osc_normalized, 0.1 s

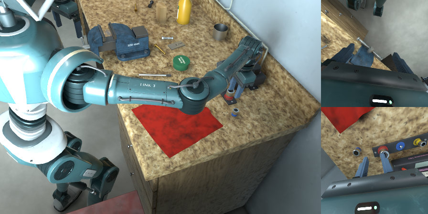R 518 -528 445, 1 0 -100, 57 82 0, 36. L 298 133 552, 0 0 -100, 0 100 0, 110. Base. Camera -266 -705 1180, 55 36 -75, 59 -80 5

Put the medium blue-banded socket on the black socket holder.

[-0.084, -0.067, -0.006, 0.000, 0.000, 0.000, 0.35, 0.000, 0.000, 0.000, 0.000, 0.000, 0.000, -1.00, 0.000, 0.000, 0.000]
